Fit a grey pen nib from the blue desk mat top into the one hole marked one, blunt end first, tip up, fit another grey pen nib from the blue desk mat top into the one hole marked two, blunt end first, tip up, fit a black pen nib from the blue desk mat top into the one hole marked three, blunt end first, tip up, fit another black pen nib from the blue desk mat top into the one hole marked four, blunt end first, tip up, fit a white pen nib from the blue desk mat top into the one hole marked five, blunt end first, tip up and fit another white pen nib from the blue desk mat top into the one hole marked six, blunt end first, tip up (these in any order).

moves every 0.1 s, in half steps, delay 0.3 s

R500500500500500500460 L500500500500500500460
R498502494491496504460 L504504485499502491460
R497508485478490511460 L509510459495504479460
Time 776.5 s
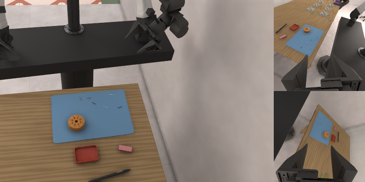C550 R427680430572569489537450422075 L524680465437562453436492576075

R499510478465482516475 L503520439493512466468
R503512470454474521500 L494526423492520459500
R508514470446466524500 L485528415489526454500
R509516469443464527500 L478528412487530455500
R509522469442462530500 L475532414487532455500
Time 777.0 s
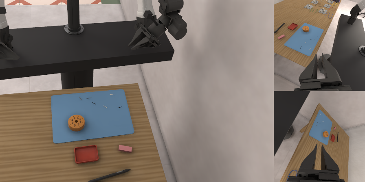C550 R427680429570570489541447426015 L522682463437564457440495580016

R510528473442460530500 L470536418487534455500
R512532476444460531500 L468540419486536453500
R512536476445460530500 L466542423485538452500
R512538476447460529500 L466544426484540450500
R511538477448462528500 L467544430484540450500
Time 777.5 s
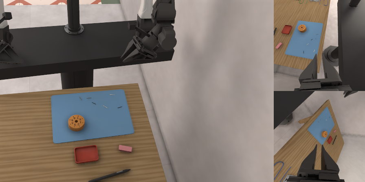C550 R430684427565575484561437452015 L514688452443576469460508591016

R508534474448462528500 L468546432486542451500
R510530473446462527500 L468548432488542452500
R510526470446462527500 L468554439490544453500
R510524470446462527500 L472560448495544452500
R510524470447462526500 L474566457498544450500
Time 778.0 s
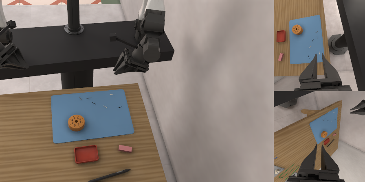C550 R433688425559578478577438484015 L505696441456587477485518597016

R509522469447462526500 L475566462500546448500
R510522470447462526500 L471566460500546448500
R512522472447462526500 L465564456499544451500
R512522472447462526500 L463564453497540455500
R514520472447462526500 L463564453496536461500
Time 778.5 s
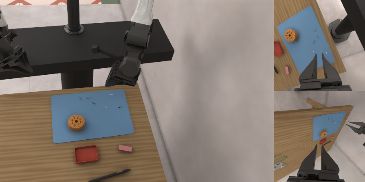C550 R436691422555578471583446514015 L498704432470594482511522597016

R515518469446462527500 L469562458495532466500
R515518469444462526500 L475556462494526475500
R514516468444462526500 L484550472496518481500
R513516466446462524500 L495544486499512486500
R514518465447462526500 L501534494500508490500
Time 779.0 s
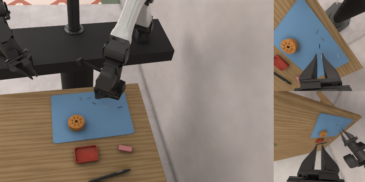C550 R440695419553577463582466547015 L489715422489598484538519591016

R518522467450460526500 L501524494500506493500
R518524470450460526500 L500514493
R517526473450460526500
R516526474450460526500
R517520473450460526500
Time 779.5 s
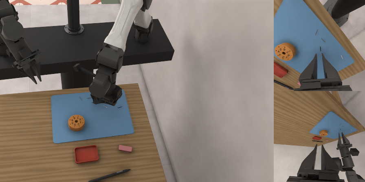C550 R443698416552572455572491569015 L488721421494599485543516589016

R520518473449460525500 L497510492
R521518475450460524500
R518522480455464523500
R514526485461466521500
R511524487469472518500
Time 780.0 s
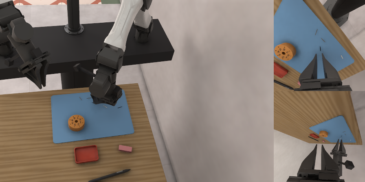C550 R446702413554568450554518582015 L489721421494599485543516589016

R507522490475478516500
R507516493479484512500
R506514495484488509500
R503512498
R499510498
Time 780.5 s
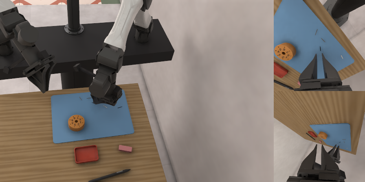C550 R448706412556565448537536585015 L489721421494599485544516589016

hold
hold
hold
L493516493500502503500
L488520494502500506500
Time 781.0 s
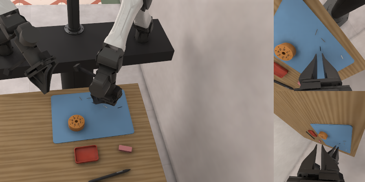C550 R449706411557563447534541585015 L488721421494599485544516589016

L488526494
L490530497504500505500
L498536504507500500500
L504540509509500496500
L508544514511500495500
L507544517511500495500
L507544517511500495500
